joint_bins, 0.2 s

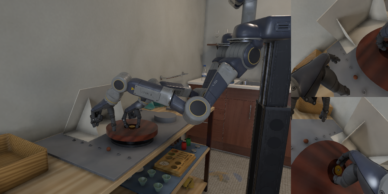R joints -45 45 9 55 -30 -71 41, 569 119 85, -1 0 -100, 100 -4 -1, 36, tips 14 21 124, 24 72 125, 6 72 125, -9 40 60, -22 40 55. L joints 37 51 -39 64 43 -70 -20, 642 300 137, 0 0 -100, -95 32 0, 92, tips 15 7 124, 24 -101 126, 6 -101 125, -10 -40 66, -22 -39 60. Torso joints 650. Base. Camera 269 1131 455, 22 -96 -20, -97 -22 1

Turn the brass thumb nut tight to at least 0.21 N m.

141 119 127 145 175 143 45 99 128 128 128 128 128 128 128 128 128 127 128 131 128 128 129 128 128 128 128 128 128 128 246 128 128 128 128 128 128 128 128 128 128 128 128 128 128 128 128 128 128 128
